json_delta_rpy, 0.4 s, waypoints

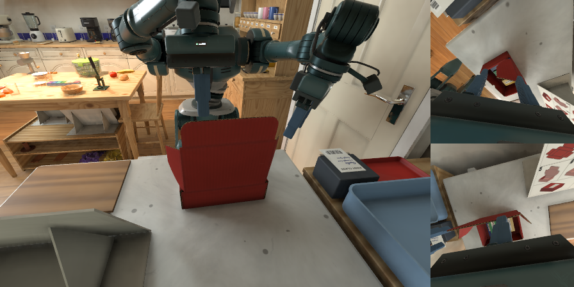R 631 -62 297, 26 1 -97, 2 -100 0, 0. L 596 147 230, -11 -19 -98, 74 -67 5, 60. Base. Camera 981 -83 448, -83 10 -54, 12 99 1

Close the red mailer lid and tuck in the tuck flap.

{"right": {"position": {"x": -19.5, "y": -1.0, "z": -13.2}, "rotation": {"roll": 0.1, "pitch": -0.1, "yaw": 0.7}}, "left": {"position": {"x": 0.1, "y": -0.1, "z": -0.2}, "rotation": {"roll": 0.0, "pitch": 0.0, "yaw": -0.1}}}
